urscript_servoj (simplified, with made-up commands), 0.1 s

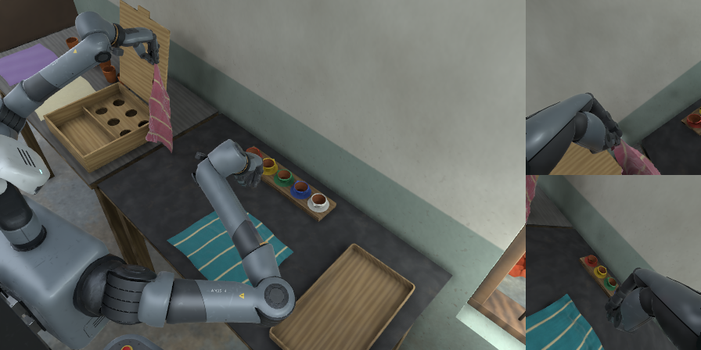R joints 43 64 -32 127 53 -87 56, 563 -181 1011, -1 1 -100, 100 6 -1, 0, tips 15 41 121, 24 51 125, 6 50 124, -13 51 121. L joints 71 67 -36 96 68 -70 28, 699 235 1207, 29 -7 -96, -93 24 -30, 0, tips 14 -40 124, 23 -47 124, 6 -48 125, -13 -47 121. Torso joints 599. Base. Camera -137 -661 1945, 59 35 -73, 52 -86 0
right: servoj([0.7580, 1.1202, -0.5616, 2.2145, 0.9277, -1.5240, 0.9833])
right: rq_move(255)
right: set_thumb([0.015, 0.041, 0.121])
right: set_index([0.024, 0.051, 0.125])
right: set_middle([0.006, 0.050, 0.124])
right: set_ring([-0.013, 0.051, 0.121])
left: servoj([1.2329, 1.1617, -0.6224, 1.6711, 1.1874, -1.2286, 0.4948])
left: rq_move(255)
left: set_thumb([0.014, -0.040, 0.124])
left: set_index([0.023, -0.047, 0.124])
left: set_middle([0.006, -0.048, 0.125])
left: set_ring([-0.013, -0.047, 0.121])
set_torso([0.599])
set_base([0.000, 0.000, 0.0000])

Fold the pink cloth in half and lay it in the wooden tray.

right: servoj([0.7540, 1.1239, -0.5579, 2.2199, 0.9284, -1.5233, 0.9847])
right: set_thumb([0.015, 0.042, 0.121])
right: set_index([0.024, 0.054, 0.125])
left: servoj([1.2490, 1.1607, -0.6174, 1.6665, 1.1937, -1.2427, 0.4934])
left: set_thumb([0.020, -0.064, 0.114])
left: set_index([0.023, -0.036, 0.119])
left: set_middle([0.006, -0.040, 0.121])
